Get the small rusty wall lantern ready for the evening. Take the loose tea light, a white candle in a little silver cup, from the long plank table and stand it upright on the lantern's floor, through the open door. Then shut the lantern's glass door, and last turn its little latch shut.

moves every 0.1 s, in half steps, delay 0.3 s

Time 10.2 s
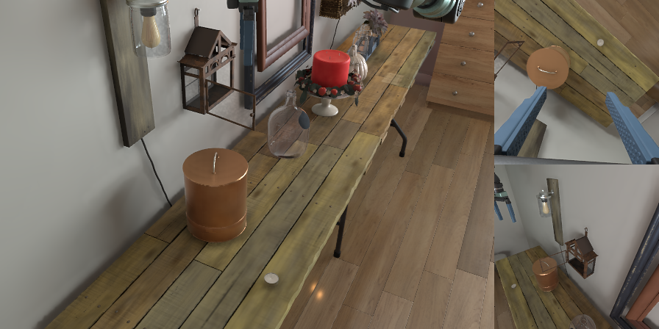C535 R499607506500600500509500400080e563556468

hold
R500506500
R500520500e500518500
R500536500e500536500
R500544500e500544500
R500544500e500544500
R500536500e500540500
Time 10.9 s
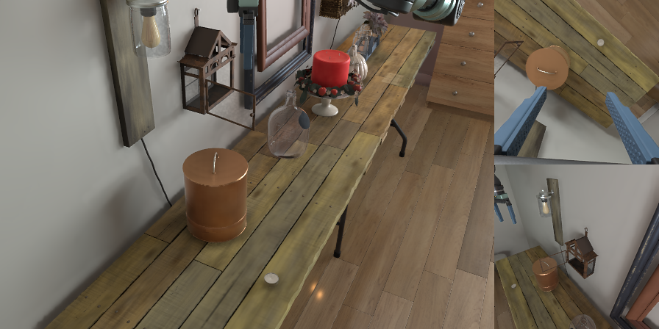C535 R500610506500600500509500400080e563558468

R500522500e499526502
hold
hold
hold
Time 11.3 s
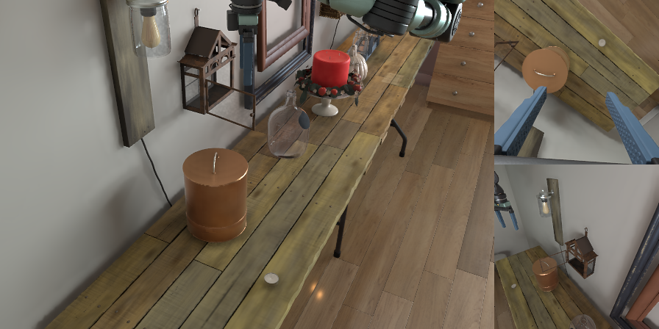C535 R499619506500600500510500400080e563567468

hold
R502508496499506502500
R506518492498512504500
R511530485497520507500
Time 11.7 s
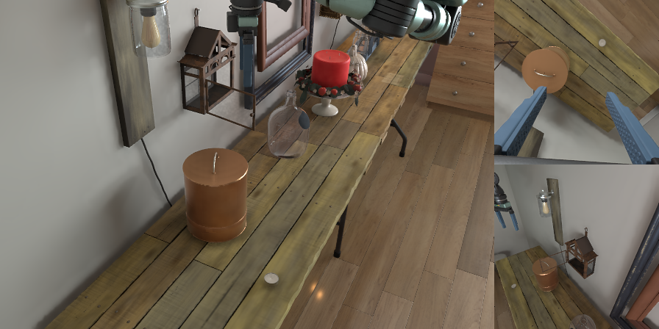C535 R499619506500600500509500400080e563569468

R513540480495528511500
R515544476495532511500
R516548474495534511500
R516550474494534513500e542526473
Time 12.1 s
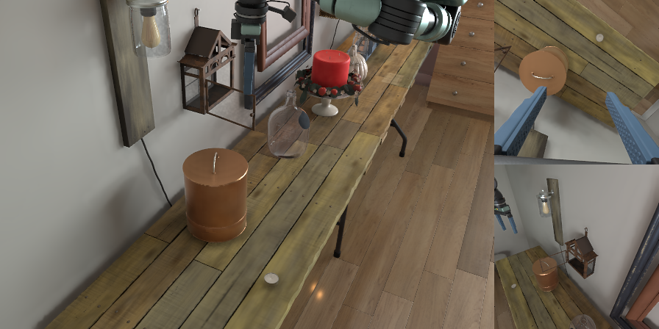C535 R501624504496600498497498400080e566571466

R515550476494536513500
R517548477494536513500
R517548477494534513500
R516548474494534513500
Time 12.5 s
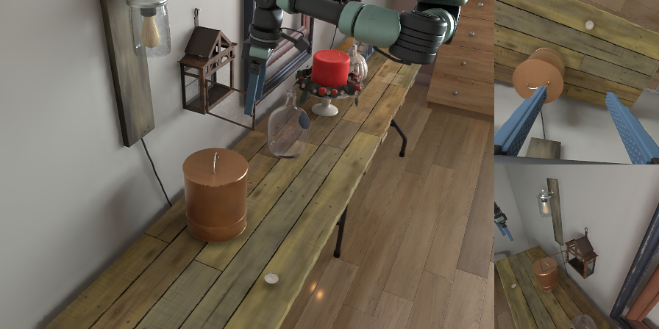C535 R504635498486599497472493404080e574577459

R515548476493536512500
R517550477493536512500e551528487
R517550477495534511500
R517550477495534511500
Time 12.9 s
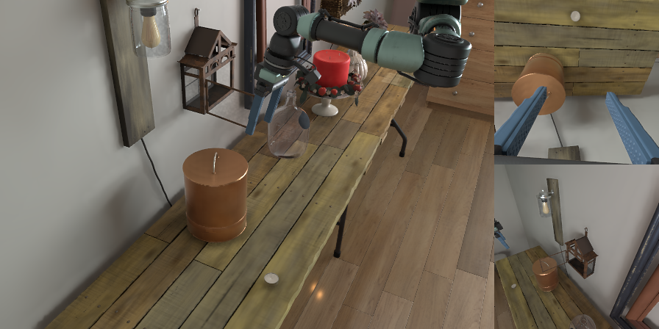C535 R508646493475597498448485416080e585585453

R518552479493536512500
R518554479489536510500
R516556479488534508500
R515558480489534506500e534520502
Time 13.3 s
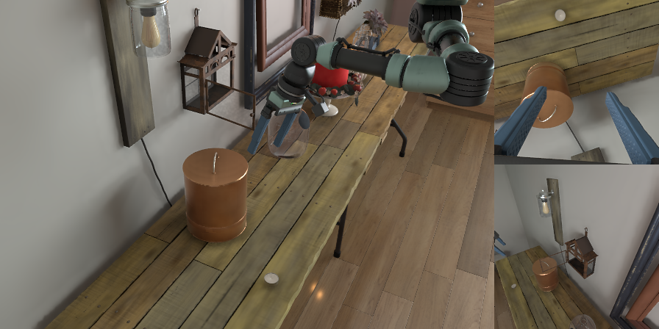C535 R511657488466594502429476433080e597593451

R517560481486534507500e531516503
R517562481482532505500
R516566483481532503500
R515568485480530502500
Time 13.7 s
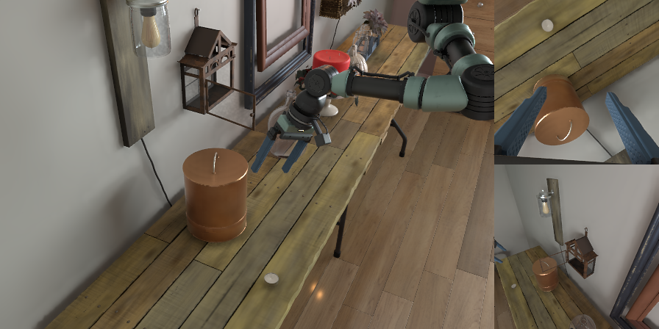C535 R515669483461592504416466457080e607599450

R515568487476528500500
R514570489474526500500
R510570491472524499500
R509570493469522497500
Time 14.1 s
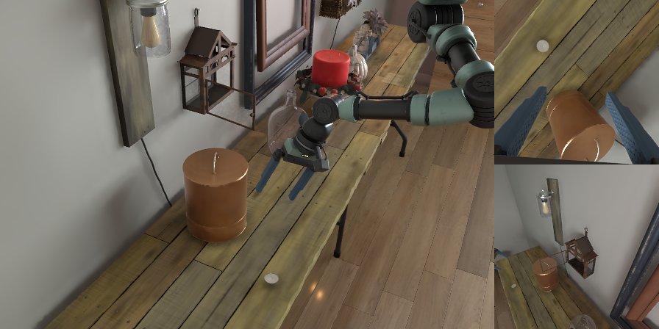C535 R518684480459591499410459484080e611603451

R509568493467518495500
R508566497466514494500
R505566498465512496500
R504562502463510495500
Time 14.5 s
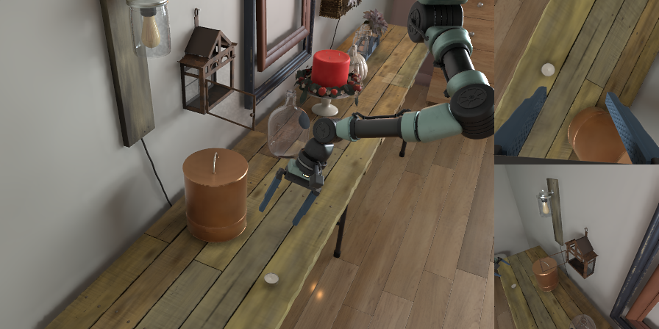C535 R521700478459590487409460510080e607610452

R504558502464506493500
R501556503464504493500
R500554504463502495500
R500552509461500494500
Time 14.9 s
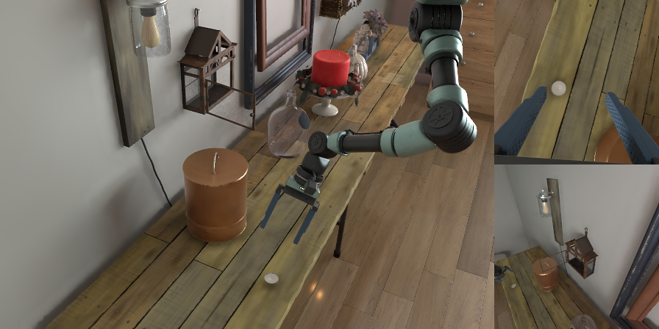C535 R522714478460585466409469528080e599621457

R500550509462498492500
R498548510464498493500
R498544510465496496500
R500540511465496496500
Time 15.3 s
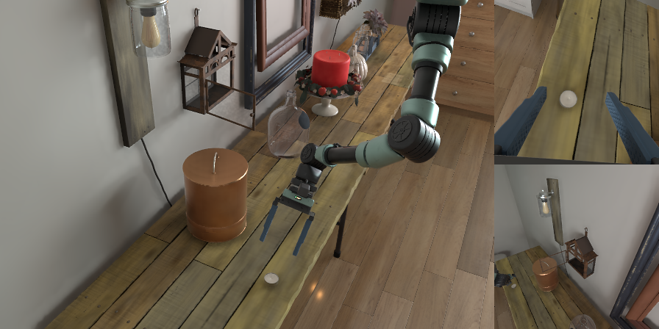C535 R522726479463574443408482536080e587634466

R500536511469498495500
R499526508477498497500
R500518504486498498500
hold
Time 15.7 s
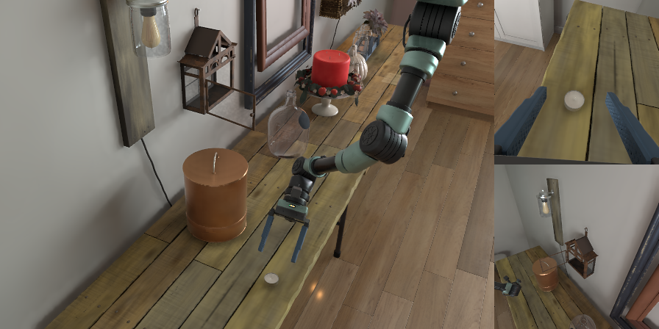C535 R522736481467557424407495537080e577647484

R500502500498500499500
hold
hold
R497508492502500501493
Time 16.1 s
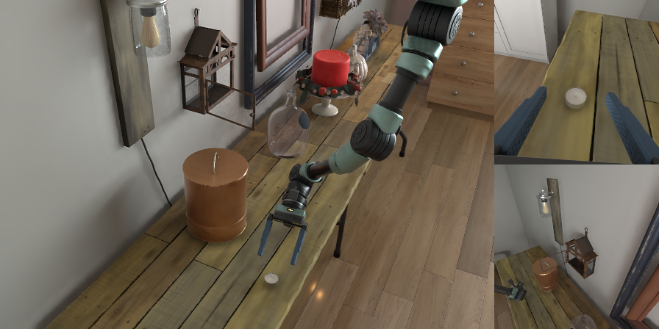C535 R522739482469550419407500536080e575652494

R494518484500500500478
R491528476
R488536473500500500489
R488536473
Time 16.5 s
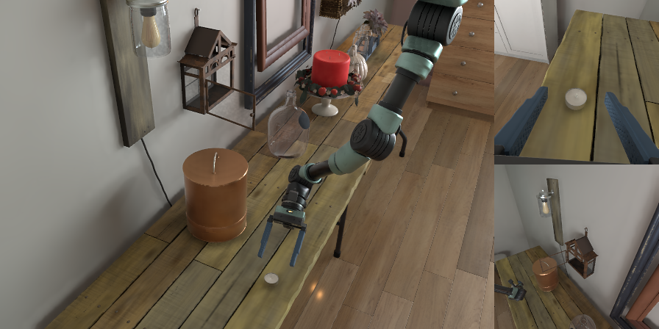C535 R521740481469550419407500536070e575653495

R492534479
R495526487
R498518495
R499508497
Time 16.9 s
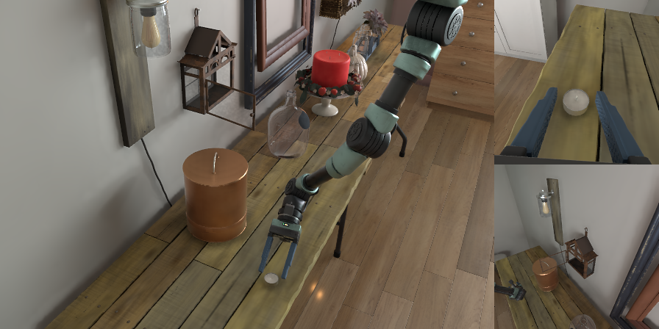C535 R519748475469549419407500536052e574655500

hold
hold
hold
R500500500500500500484
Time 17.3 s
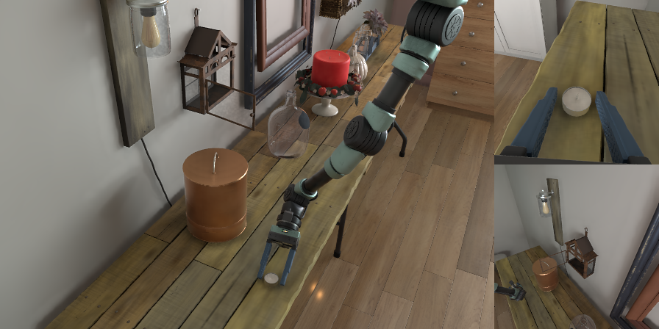C535 R518751474469549419407500536052e573656505

hold
hold
hold
hold
hold
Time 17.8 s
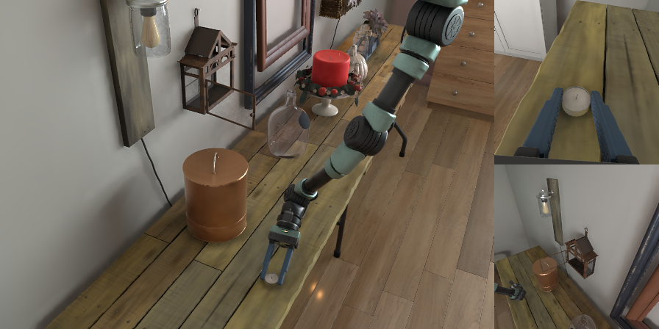C535 R518751474469550419407500536037e573656505

R499484502500500500497
R498464504500502500500
R501444518500506500500
R502434540500512500500
R505442570500520500500
R504460596500526500500
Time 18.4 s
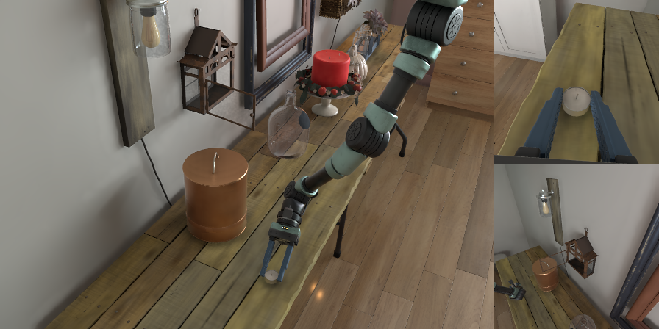C535 R518747474468550419407500536036e574654500

R504472606498528499500
R503476608498530499500
R504478611500530500500
R505478609500530500500
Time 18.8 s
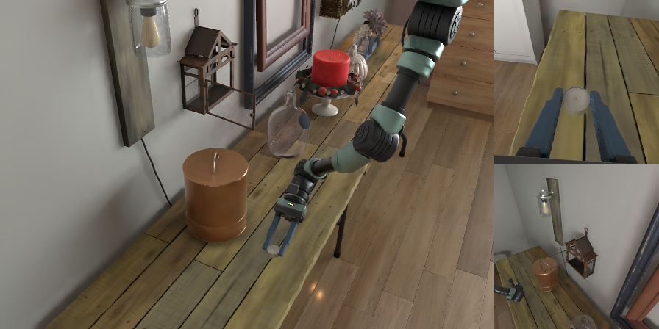C535 R519735489457550425413500549036e575651491

R505476609499530502500
R505474609500530500500
R500470609500532500500
R497466608500534500500
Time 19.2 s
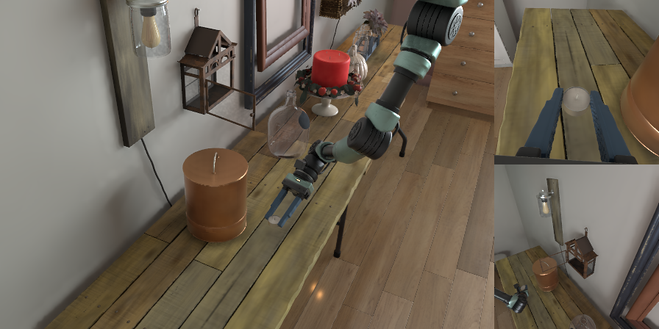C535 R521730513442550436426500568036e572652496

R493462606500536500500
R486456603499536502500
R482450597500538500500
R480448592500538500500
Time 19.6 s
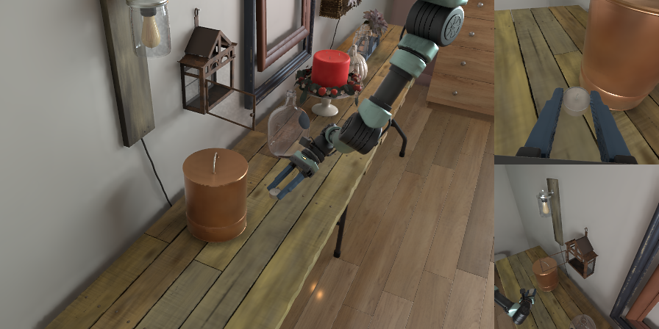C535 R522724537428550452445500583036e568652503

R473444587500538500500
R469438580502538501500
R466434573502538501500
R462432566500538500500
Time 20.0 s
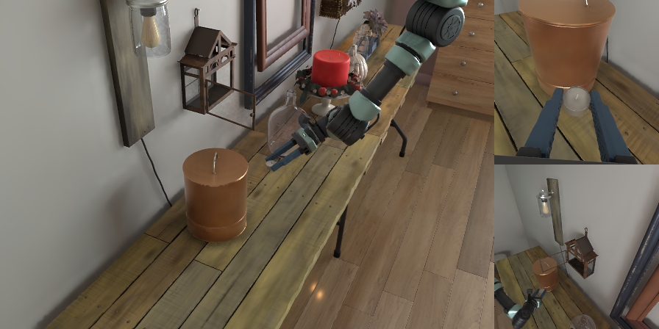C535 R519713559417550474471501596036e561649508

R458430560500538500500
R456428557500538500500
R453424552500538500500
R451422546500538500500
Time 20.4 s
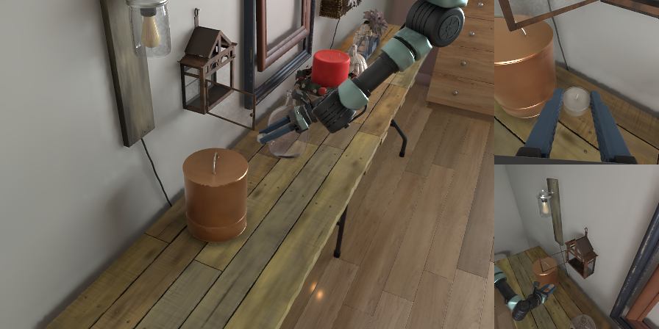C535 R511698576414550499499500600036e551640508

R454426541502536501500
R459434534502532501500
R471450527500524500500
R481468518500514500500
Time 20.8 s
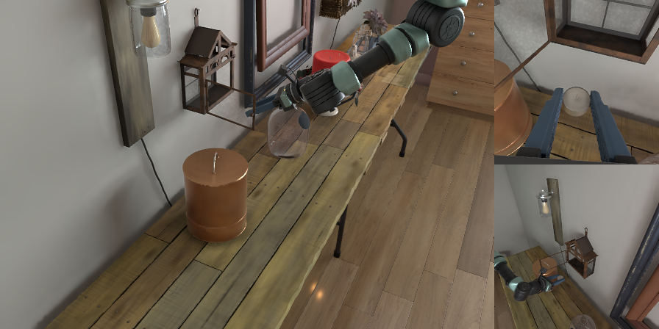C535 R501682588417550524528500596036e543624503

R490484509500508500500
hold
hold
hold
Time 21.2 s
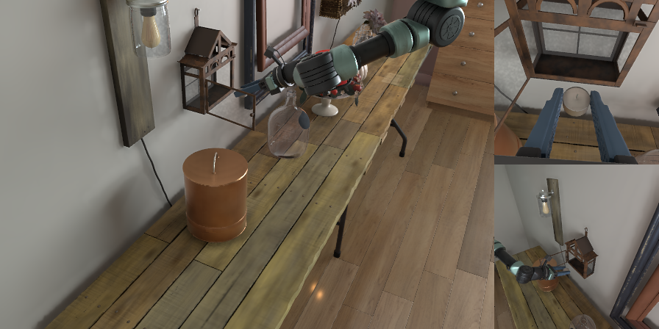C535 R495670594423550539545500589036e539612499

R484504506
R468508514
R448512523
R432516531
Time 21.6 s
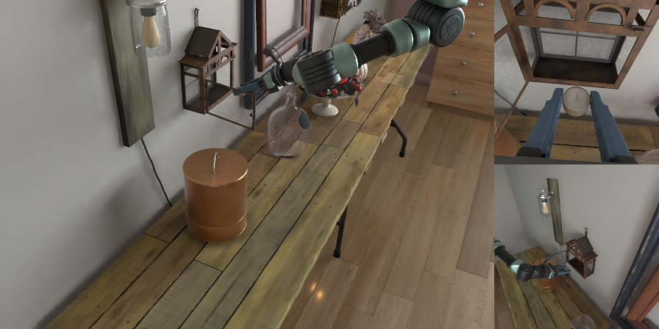C535 R494670594423550540547500589036e539611498

R424518534
R427520533
R443526525
R462530516
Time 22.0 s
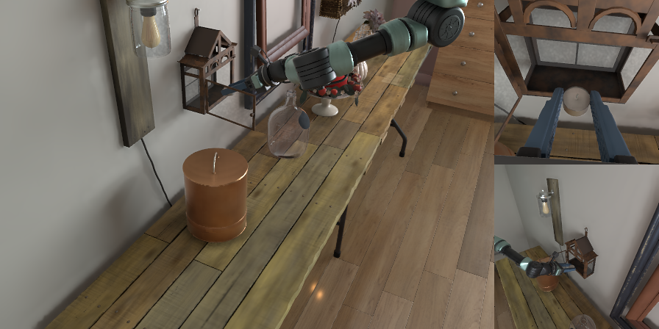C535 R483672599423550540546500589036e537612504

R483528508
R495522502
R500512500
hold
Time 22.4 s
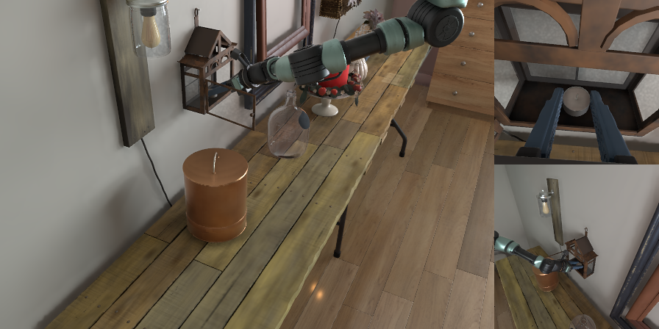C535 R471678605423550540546500589036e536614513

hold
hold
R500502500500502500522
hold
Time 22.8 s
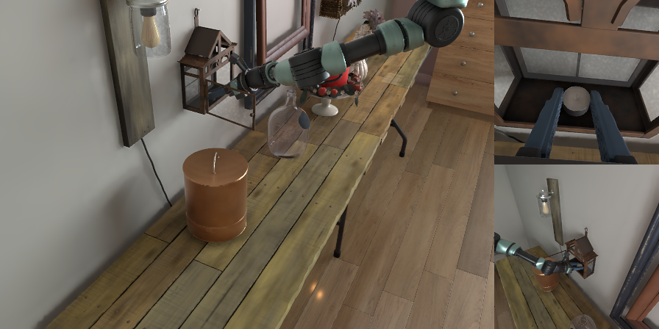C535 R470681606423550540546500589036e536616515

R498500499500500500500
R500500500
R506494496
R519486491
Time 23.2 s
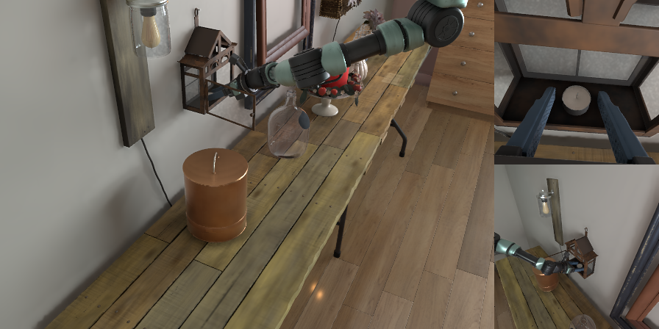C535 R470681606424550541547500588058e536616514

R534476482
R551464474
R561454465
R566448459
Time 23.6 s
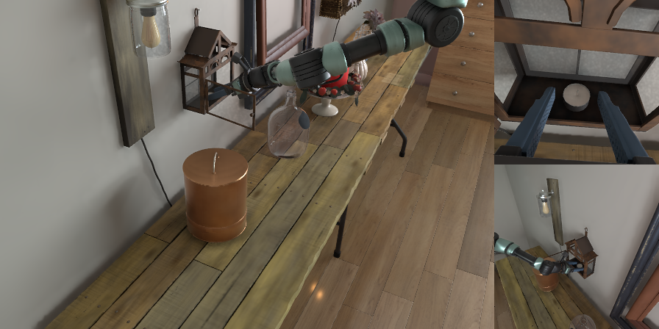C535 R473679604424550541547500588058e536616512

R565444452
R561444446
R558442442
R557440440
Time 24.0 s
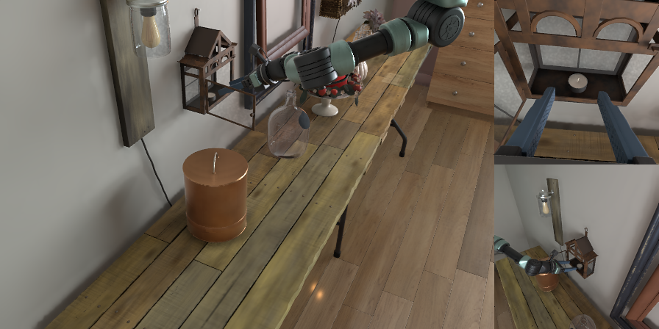C535 R486668596424550541547500588058e538611501

R553442438
R548444436
R528456431
R501474428
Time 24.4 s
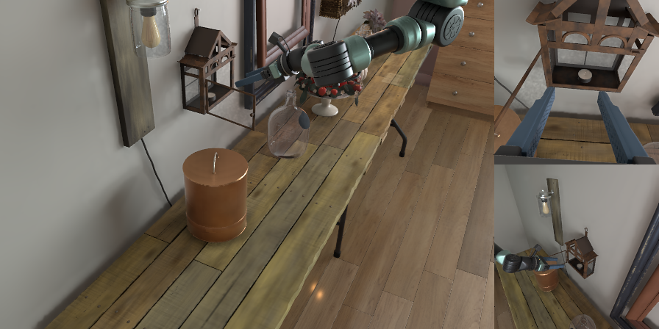C535 R499655583424550541547500588058e543602487

R486498437
R487524455
R491538474
R495536491
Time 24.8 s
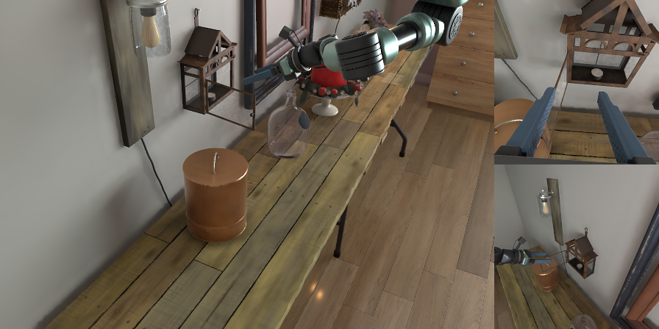C535 R503648568423550541547500588058e554592472

R500526500
R501512503
hold
hold
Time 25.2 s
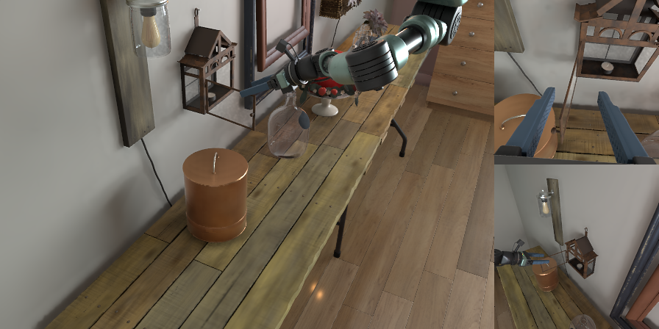C535 R501655563424550541547500588058e559594467

R508500512
R518502530502500501500
R526502551503500508500
R531500568507500514500
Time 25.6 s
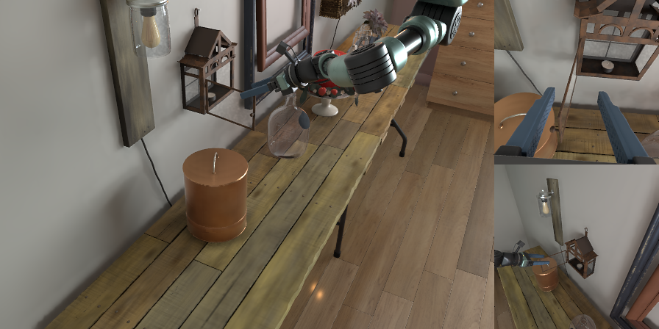C535 R501655563423550540547500588058e558596468

R527500579509500519500
R519500582510500522500
R506500586512500523500
R495500587514500523500
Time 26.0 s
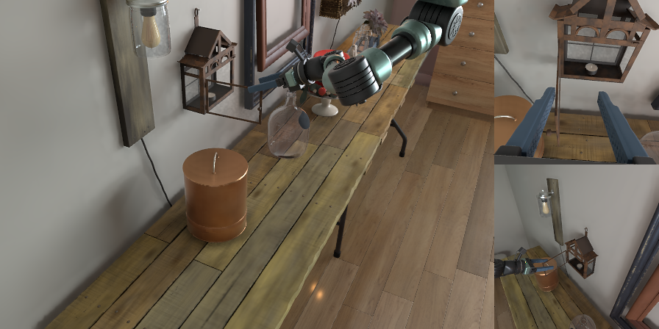C535 R508656576420543543547500588058e553606475

R483500584513500525500
R474498580511500524500
R464498574512500523500
R459500565511500520500
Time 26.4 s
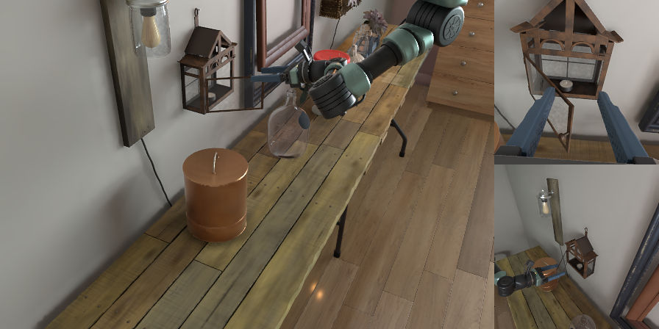C535 R508656595414524545547500588058e547623492

R461500550508502517500
R465500535506502511500
R471498522504500506500
R476498516503500503500
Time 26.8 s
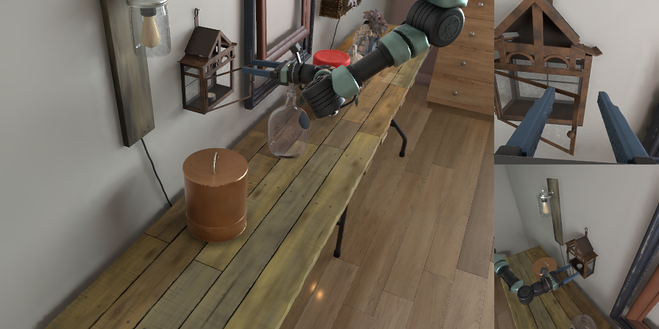C535 R501656610412506546546500589058e545631508

R481500514
R484500513
R485500509
R489500506
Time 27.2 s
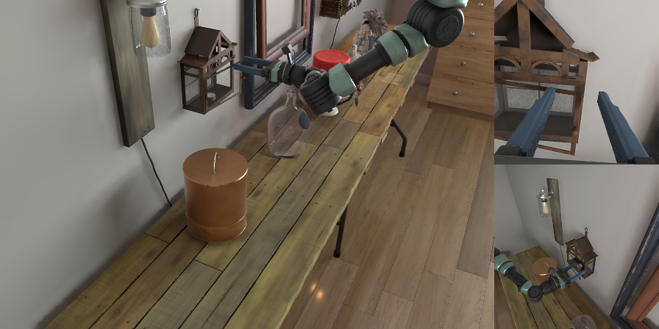C535 R495656615412500547547500588058e544632514

R491500505
R492500503
R495500502
R496500500
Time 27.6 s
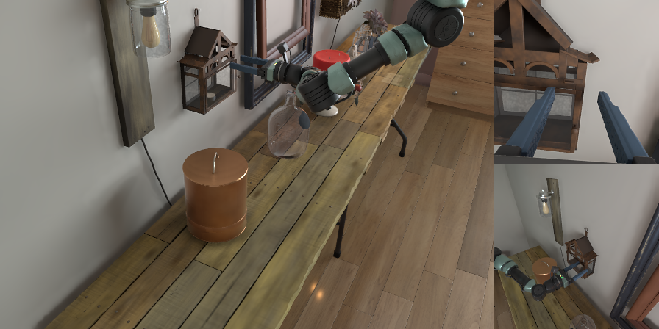C535 R492656617412500547547500588058e544632516

R497500503
R497500503
hold
R497500501
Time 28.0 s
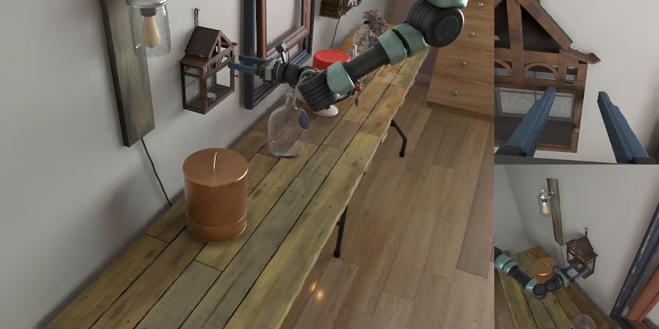C535 R491656618412500547547500588058e544632517

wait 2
R503486499
R509472500
R510466502
R507468505
